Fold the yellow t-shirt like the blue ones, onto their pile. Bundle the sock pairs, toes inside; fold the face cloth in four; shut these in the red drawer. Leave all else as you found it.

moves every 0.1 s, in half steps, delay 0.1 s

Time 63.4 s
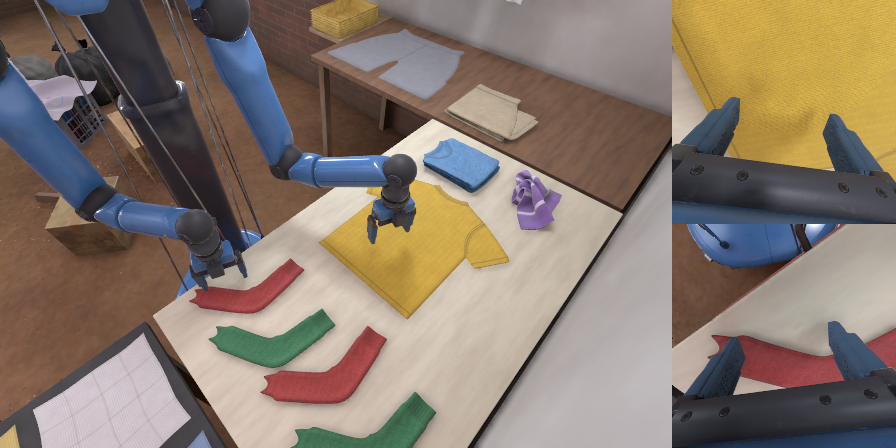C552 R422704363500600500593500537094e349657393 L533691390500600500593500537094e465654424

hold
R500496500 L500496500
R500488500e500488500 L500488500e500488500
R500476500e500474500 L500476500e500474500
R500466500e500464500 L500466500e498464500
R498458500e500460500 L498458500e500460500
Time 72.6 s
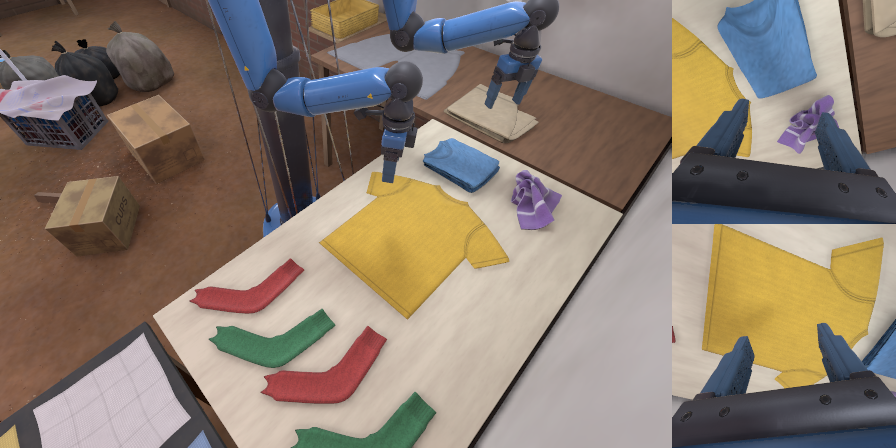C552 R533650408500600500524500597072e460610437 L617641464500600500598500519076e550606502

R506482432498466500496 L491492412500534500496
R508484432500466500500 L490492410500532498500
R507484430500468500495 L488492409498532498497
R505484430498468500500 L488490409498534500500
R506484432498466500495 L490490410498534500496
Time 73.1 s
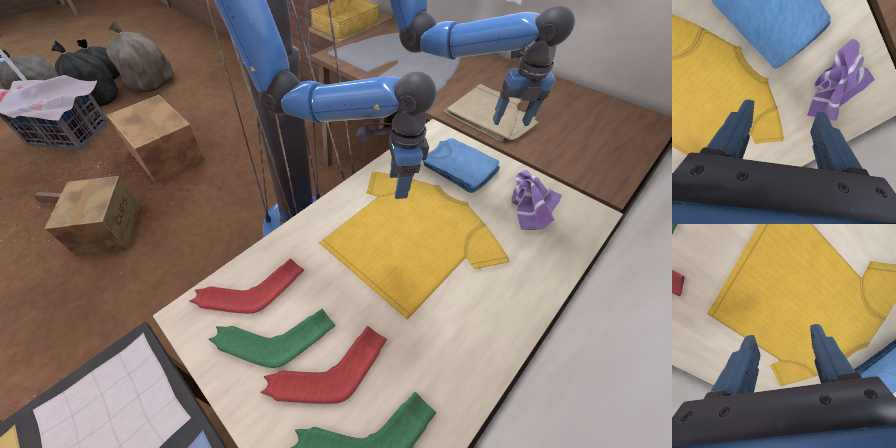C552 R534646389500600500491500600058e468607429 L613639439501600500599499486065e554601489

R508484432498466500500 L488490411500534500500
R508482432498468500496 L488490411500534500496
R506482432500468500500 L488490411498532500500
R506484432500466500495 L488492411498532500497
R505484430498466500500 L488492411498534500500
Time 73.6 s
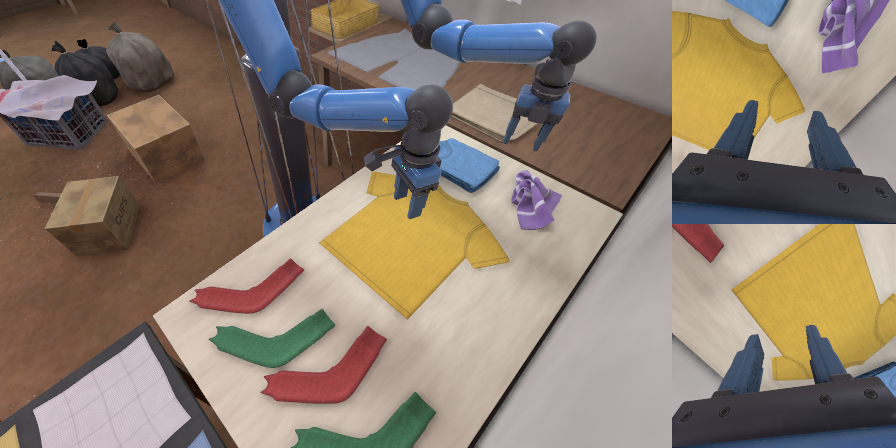C552 R536641370500600500460500592049e475602418 L610637414500600500589500455057e559591474

R506484432498468500497 L489490413498532498497
R507486438500470500500 L490490421498530498500
R504486449500474500500 L492492432500526500500
R503490465498482498500 L495494452500518500500
R503494479498490498500 L496496472498510500500
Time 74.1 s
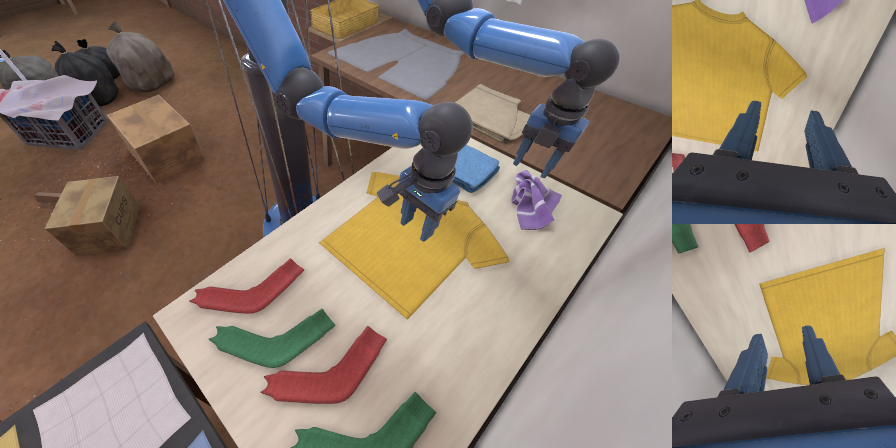C552 R538637352500600500435500576041e482595407 L607635391500600500572500431051e562576457

R501496492 L498496490
hold
R498498502500500500500
hold
R500500500
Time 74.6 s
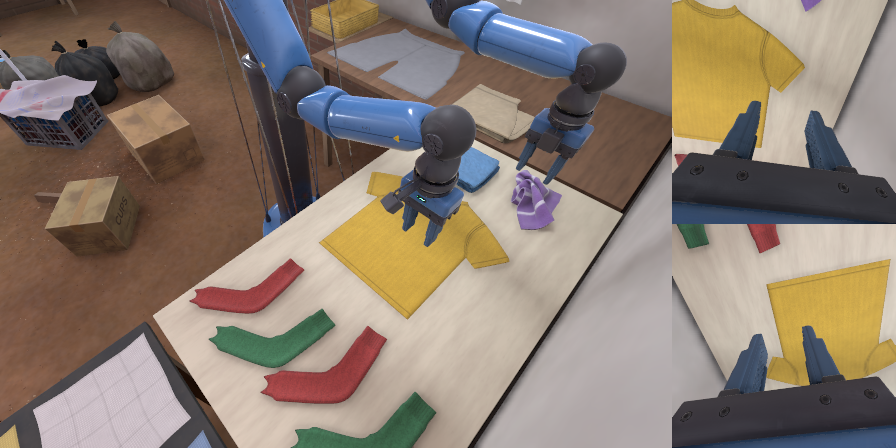C552 R538636349500600499431501573041e482594405 L607634387500600499569500428051e563572455

R500506500 L500506500
R500514500e500514500 L500514500e498514500
R500522502e502526500 L500522500e498528500
R500528502e502534500 L500530500e498536500
R500536500e500538500 L500536500e498538500
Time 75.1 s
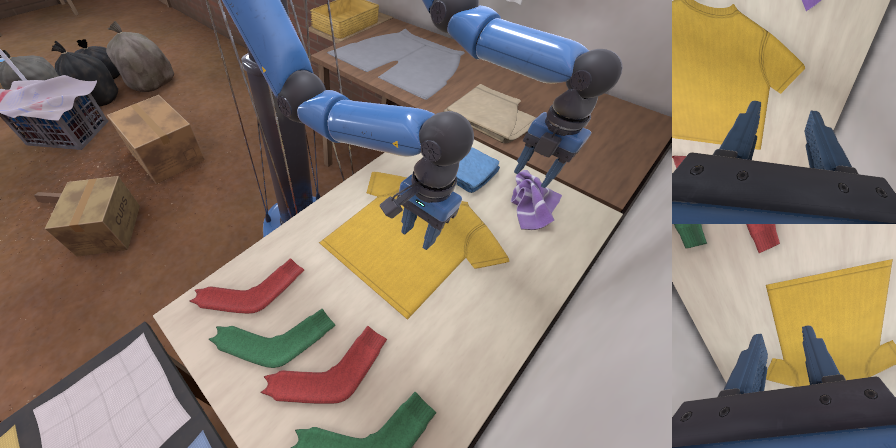C552 R538641349500600499431501573041e482599405 L607638387500600499569500428051e563577455

R500546500e500540500 L500544500e500540500
R500552500e498542502 L500552500e500540500
R500550500e500542502 L500550500e500540500
R498542500e500542500 L500542500e498542500
R498538500e500542500 L500536500e498542500
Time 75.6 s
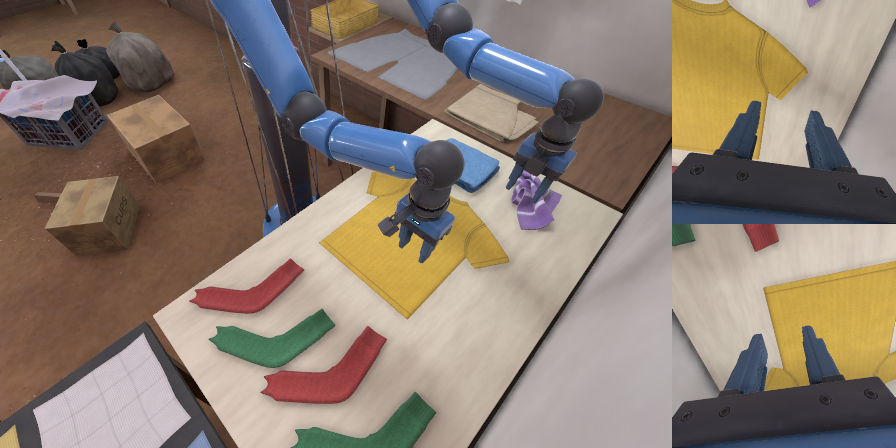C552 R538653349500600499431501573041e482608405 L607650387500600499569500428051e563586455

R500538500e500540500 L498538500e498542500
R500540502e500540500 L498542500e498542500
R500538502e500540500 L500540500e498542500
R500540500e500540500 L500538500e500542500
R500542500e500540500 L500540500e500542500
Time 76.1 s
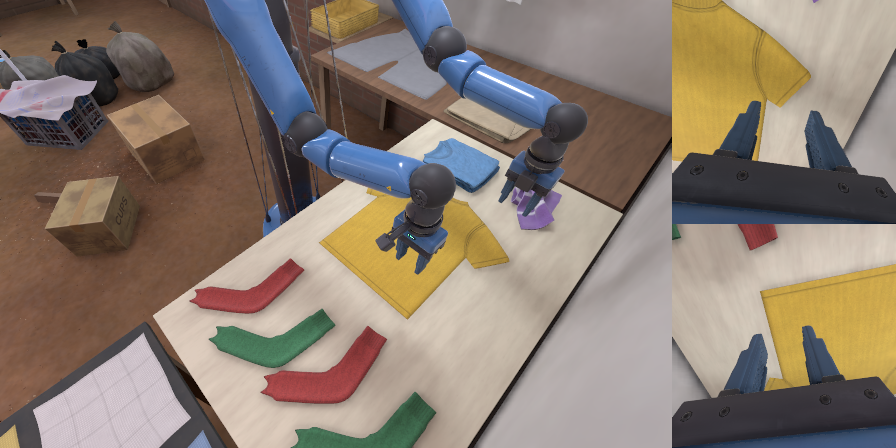C552 R538664350500600499431501573041e482620405 L607662387500600499569500428051e563598455

R500540500e500540500 L500540500e500542500
R500540500e500540500 L500540500e500542500
R500540500e500540500 L500540502e498542500
R498538500e500540500 L500538502e498542500
R498538500e500540500 L500538500e498542500
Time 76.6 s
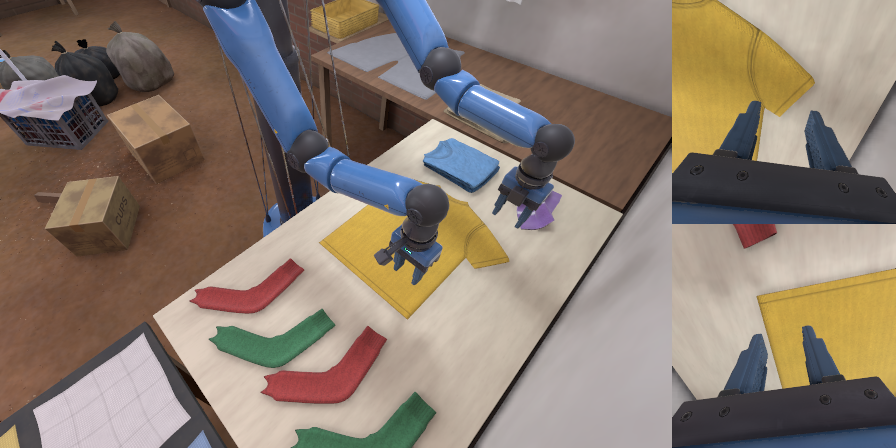C552 R538676349500600499431501573041e482631405 L607673387500600499569500428051e563610455

R500540500e500540500 L500540500e500540500
R500540502e500540500 L500540500e498540500
R500540502e500540500 L500540500e498542500
R500540500e500540500 L500540500e498542500
R500540500e500540500 L498538500e498542500
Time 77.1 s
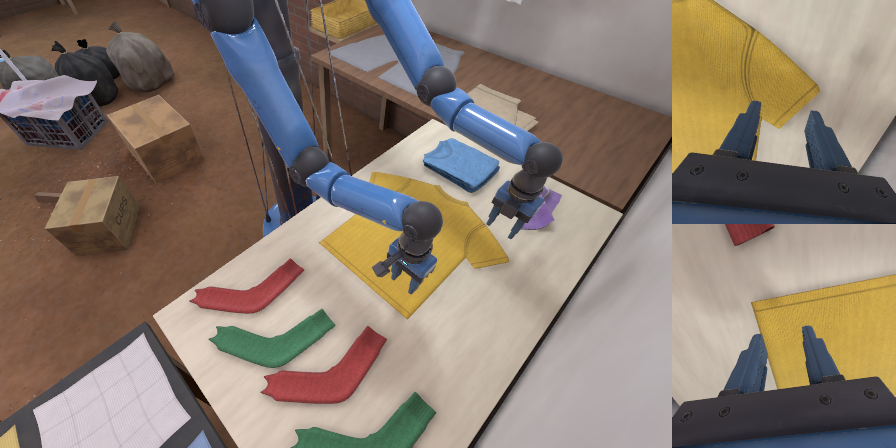C552 R538688350500600499431501573041e482645405 L607686387500600499569499428051e563624455

R500538500e500540500 L498538500e498542500
R498538500e500540500 L500538500e500542500
R498532500e502540500 L500534500e500542500
R500524500e502534498 L500524500e498538500
R500514500e502520500 L500516500e498524500
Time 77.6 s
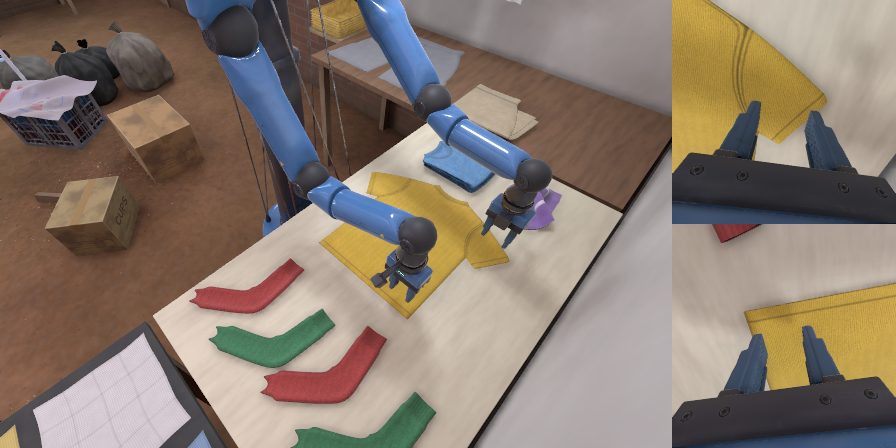C552 R538698349500600499431501573041e482654405 L607696387500600499569500428051e563633455

R500506502
hold
hold
hold
hold
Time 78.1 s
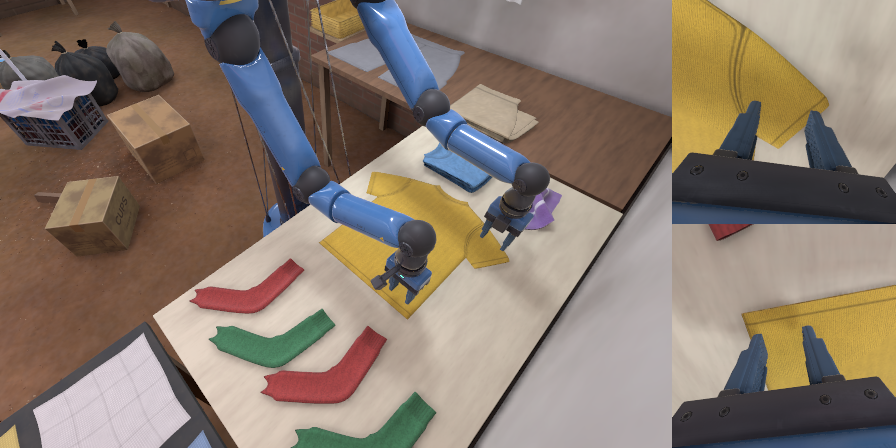C552 R538700350500600499431501573041e482657405 L607697387500600499569500428051e563636454

R500504500 L500504500
R500514500e500514500 L500514502e498518500
R498524500e500528500 L500524502e498530500
R498526500e500528500 L500526500e498530500
R500514500e500514500 L500514498e498516500
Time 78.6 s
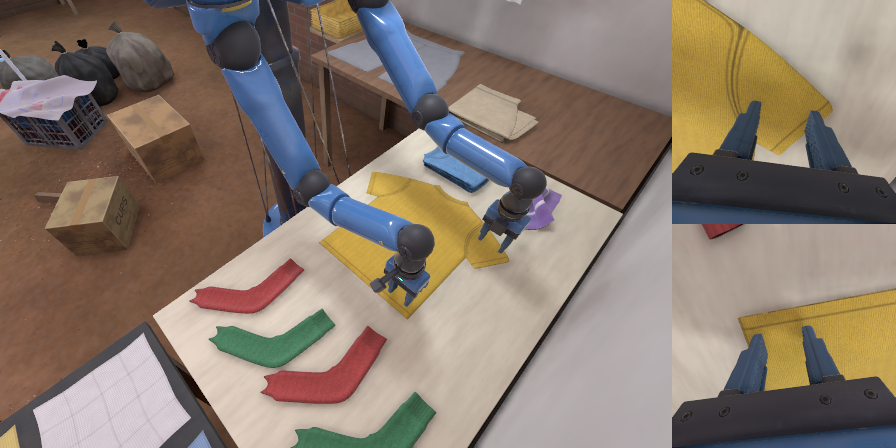C552 R538704350500600499431501573041e482660405 L607702387500600499569500428051e563639455

hold
R500498500
hold
hold
R502500498 L502500498
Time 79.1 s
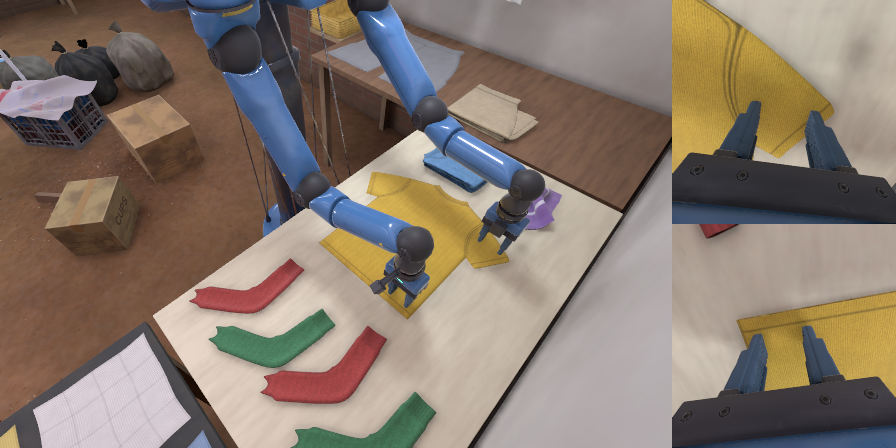C552 R538705349500600499431501573041e482662405 L607703387500600499569500428051e563641455

R501500496 L504502497500500498497
R503502491 L507504495
R502502488 L509506491
R504504487 L510508488502500500500
R504506489 L509512491
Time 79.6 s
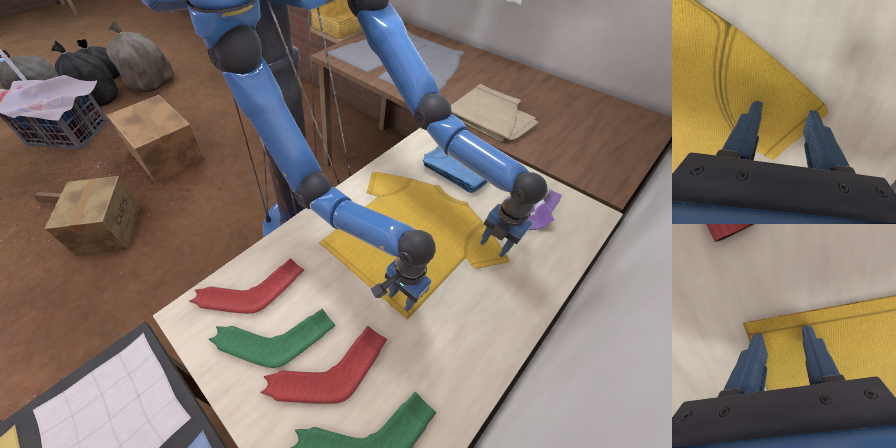C552 R539705347500600499431501573041e483661404 L608704386500600499569499428048e564638453

R503508491502500502500 L505512495500502500500
R501508496 L504512497
R502508498 L502512498
R502510500 L500512500500500500497
R500508500500500500497 L500510500
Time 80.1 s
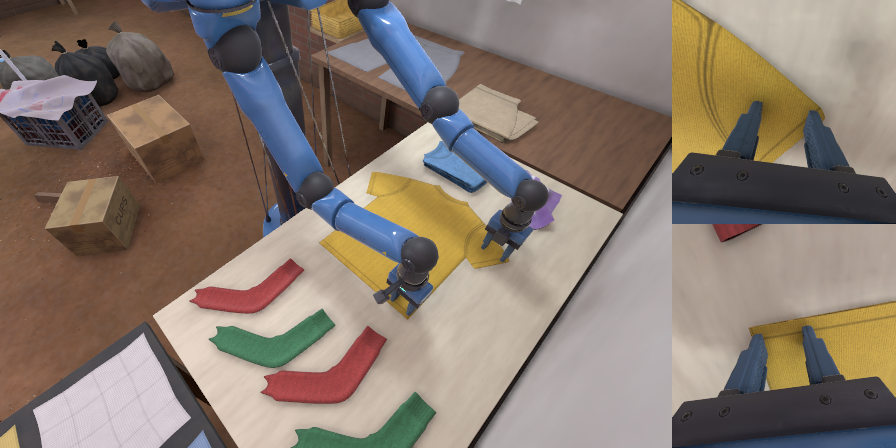C552 R540708345499600500431499573041e484659402 L610708384500600500568500427048e566630449

R500506500500500500509 L500506500
L500504500
hold
hold
hold
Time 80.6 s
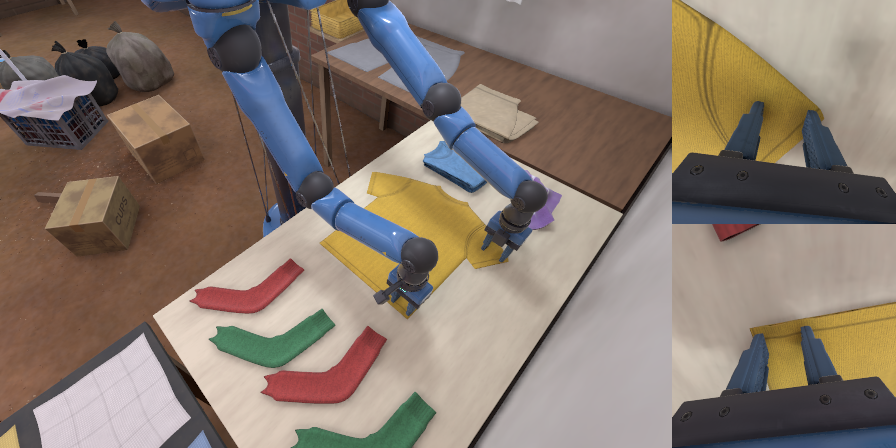C552 R540708345500600500431500573040e484659402 L610708384500600500568500427045e567628448

hold
hold
R496506503500500500494 L498504502500500500494
R497506505500500500490 L497504505500500500490
R495506505 L495504505
R495506505500500500490 L495504505500500500490
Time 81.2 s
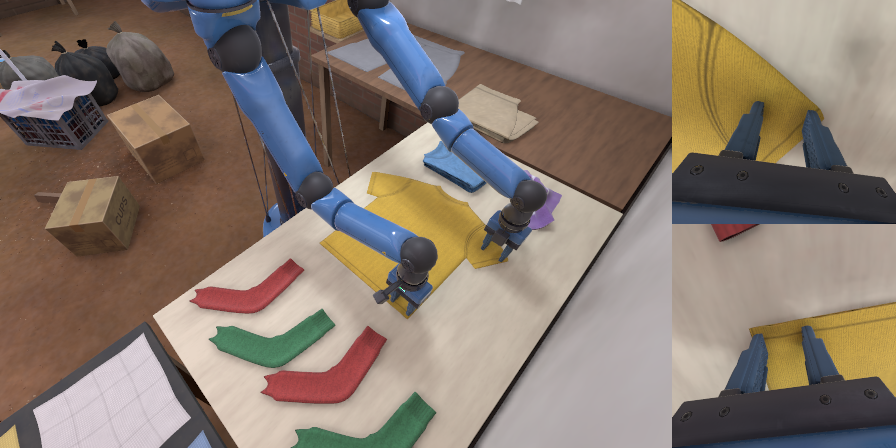C552 R539708346500600500431500573040e484659402 L609708385500600500568499427040e566631450

R495506505500500500490 L495504507500500500493
R495506505500500500490 L495504507502500500490
R495506507502500500490 L495504505
R495504507502500500490 L495504505500500500492
R495504505 L495504505
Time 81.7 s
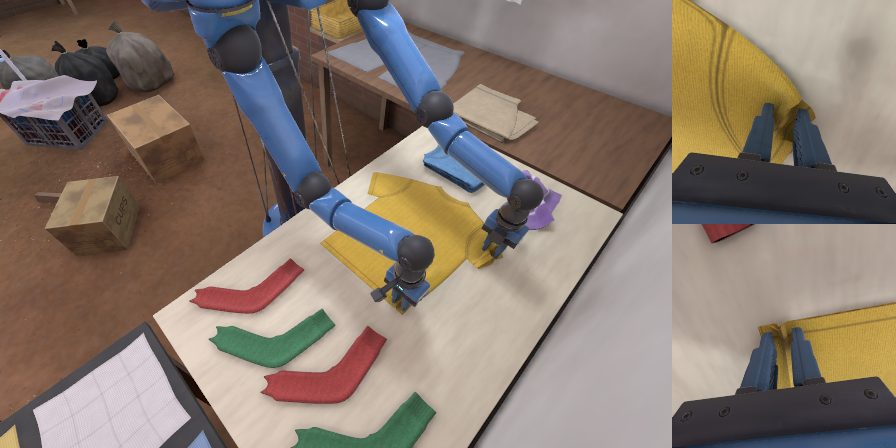C552 R538708347500600500431500573018e483661403 L608708386501600500568499427018e565635452

R495506505500500502494 L495504507500500500495
R495504505 L495504507
R495504505500500500497 L495504507502500502496
R495504505 L495504507
R495504505 L495504505
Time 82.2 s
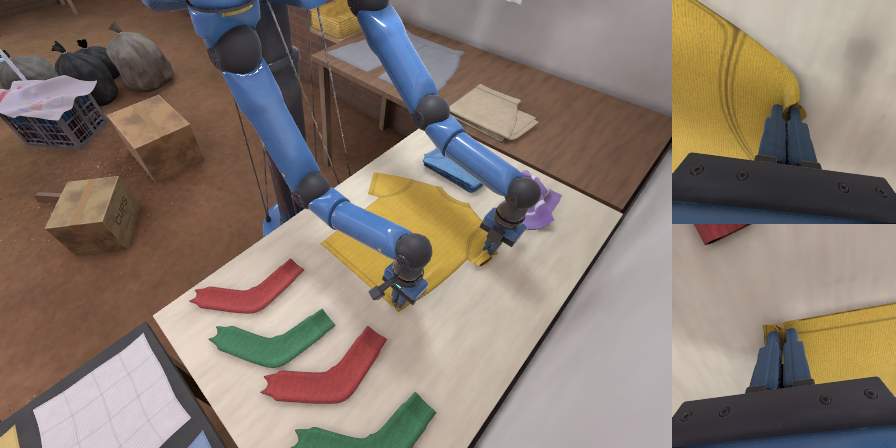C552 R537708348500600500431500573008e482662404 L607708387500600500568500427007e563639453

hold
hold
R498504502500500502495 L498504502500500500495
hold
hold
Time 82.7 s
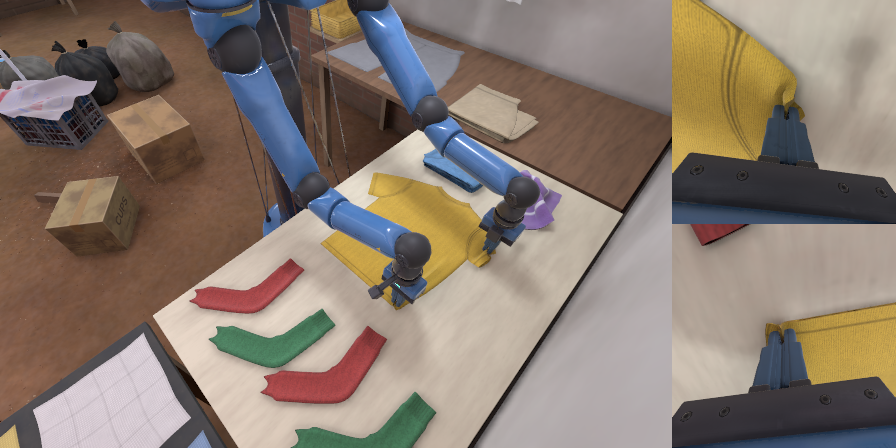C552 R537708348500600500431500573004e482662405 L607708387501600500568499427003e563640454

L498504502
hold
hold
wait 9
R498502500500500498500 L498498502500500500500
R498500500497500496500 L498490502498500498500
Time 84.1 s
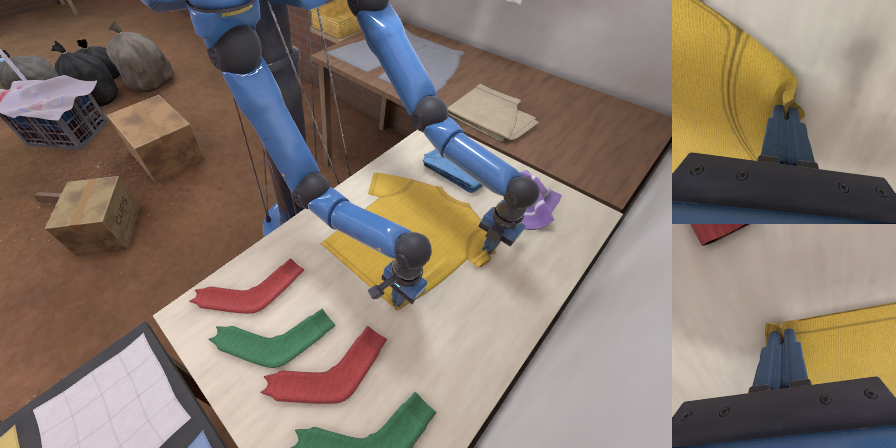C552 R537708348500600499431500573004e482662405 L607708388501600499568499427003e563640454

R498496502495500495500 L497478505495500495500
R496490503493500493500 L493466507493500491500
R497486505491500491500 L488460512491500491500
R495484505490500489500 L482458517491500491500
R495486507490500489500 L479460521490500489500
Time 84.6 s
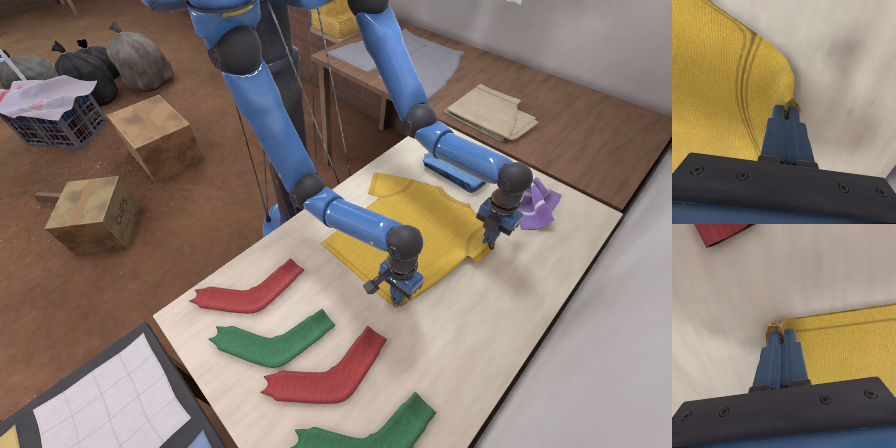C552 R536706349507600493432510572004e478665408 L604700390507599493568490427003e558650460

R493486507489500492500 L478464526490500489500
R493488507489500492500 L474468528491498491500
R493488507491500491500 L472472531491498491500
R491490507493500491500 L470478531493500491500
R491492509491500491500 L469482533493500493500
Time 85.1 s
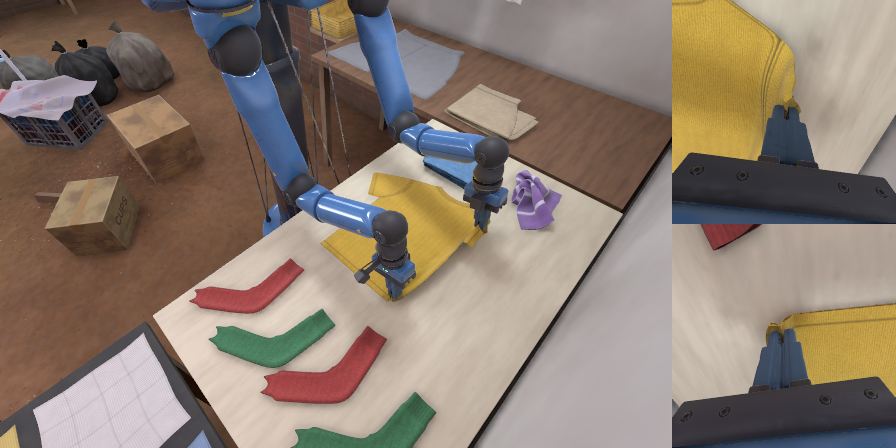C552 R535702351515597483433523571004e473670414 L598691397517597483567476429003e550661470

R491492509491500491500 L467484533491500493500
R491492509491500491500 L467486535491500491500
R489496510491500491500 L467492535493500491500
R491498509491500491500 L467498535493500491500
R491498509493500491500 L467500533491500491500
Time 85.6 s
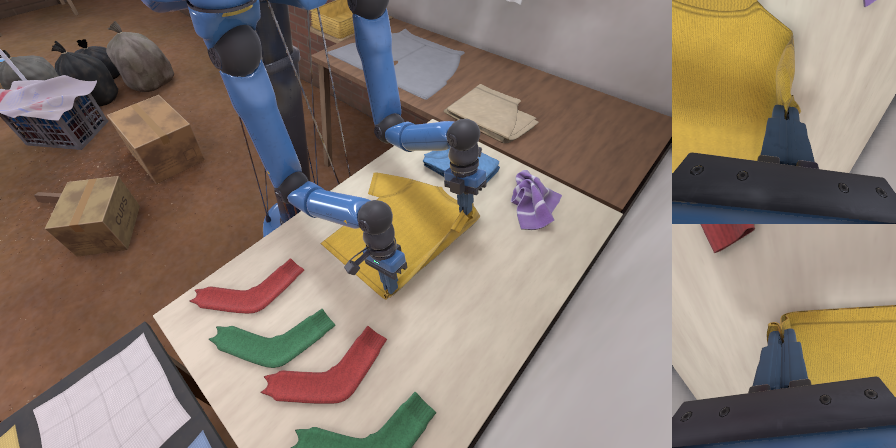C552 R532701353523594475435534568004e466674420 L588687407524594475564465432003e542670482

R491498509493500491500 L467504533491500491500
R489500510491500491500 L467508535491500491500
R491500509489500492500 L467510535491500491500
R491502509491500491500 L469516533491500491500
R491506509490500489500 L470522531491500491500
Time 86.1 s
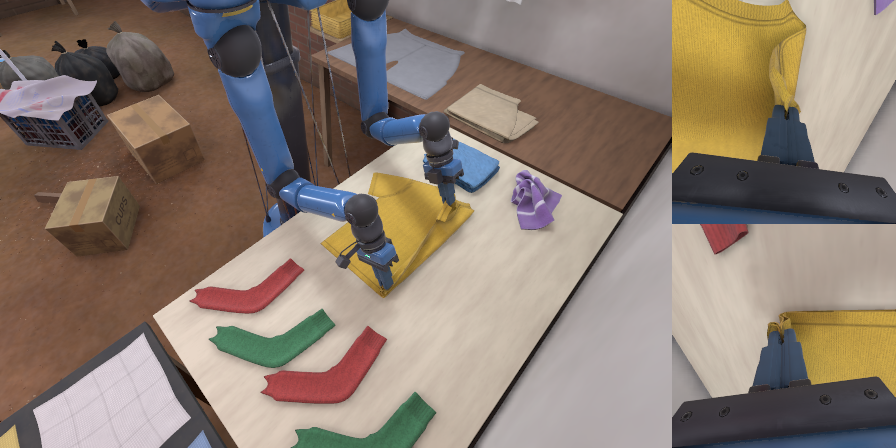C552 R529700356532589466439546564004e458677429 L578690418533588466560453436003e530678500

R493508507490500489500 L472526529491500491500
R493508507488500490500 L474530526490500489500
R495510505488500490500 L479534523488502490500
R495510505488500490500 L485538519488502490500
R496510503490500489500 L488538512490500489500
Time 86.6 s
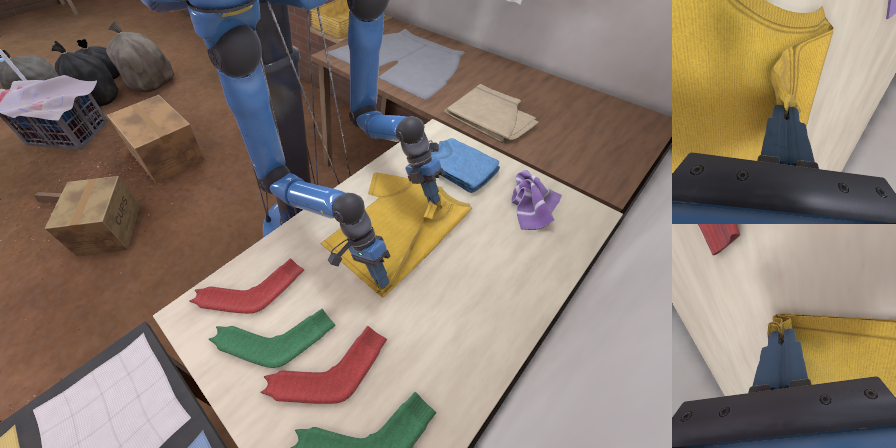C552 R528703358539582459443557559004e451679435 L572697424540582458556442440003e523680516

R498510502491500491500 L491534507491500491500
R498508500493500495500 L497526505493500495500
R498506500495500497500 L500516502495500497500
L500506500
hold
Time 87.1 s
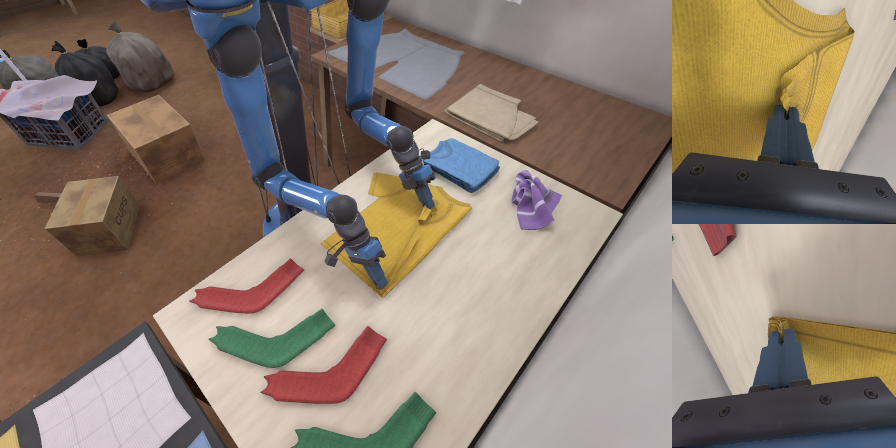C552 R527705358544577453447564555004e446680440 L571705426544576453552436444003e519679526

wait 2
R499500504 L497500505
R495500507 L495500507
R493500507 L495500507
R495498505500500500514 L495500507500500500515
R496496503 L497498505
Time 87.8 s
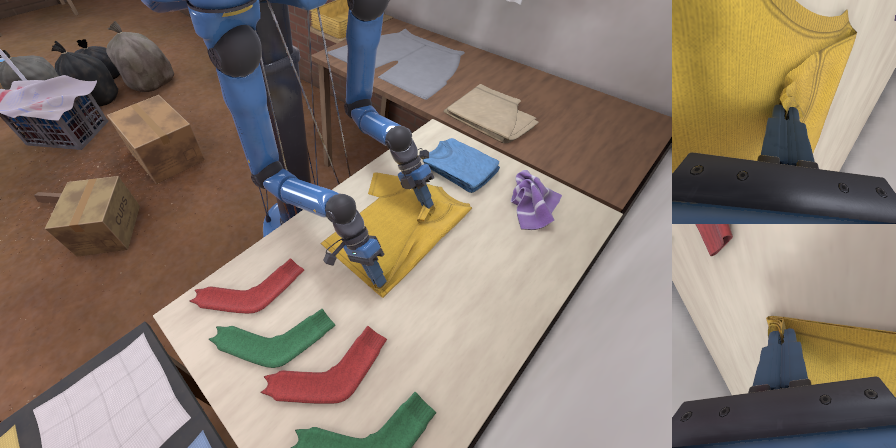C552 R526705360544577453447564555004e445680442 L570705427544576453552436444003e518679528

R498496500 L498496500
R502496498 L500494498
R504494497 L502492498
L502496498
R500498500 L500498500
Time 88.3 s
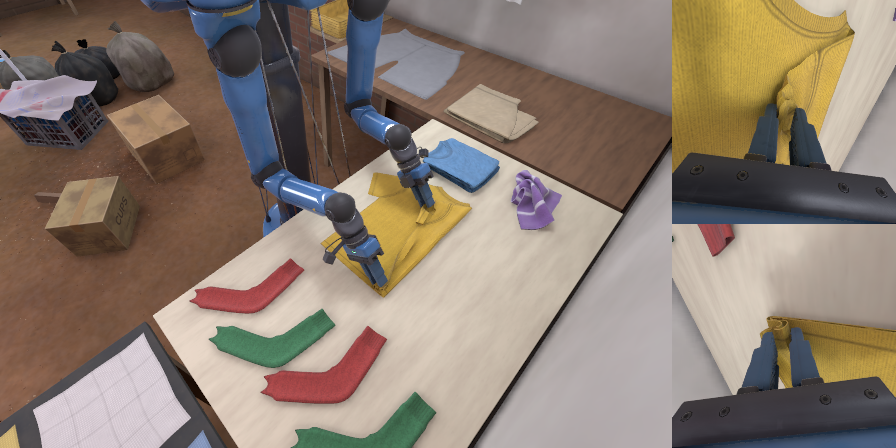C552 R526704360544577453447564555018e445680441 L570704427544576453552436444018e518679528

R495498507 L495500507
R488498512 L488500514
R481498519 L481498519
R477496524 L477496522
R476494526 L476494526
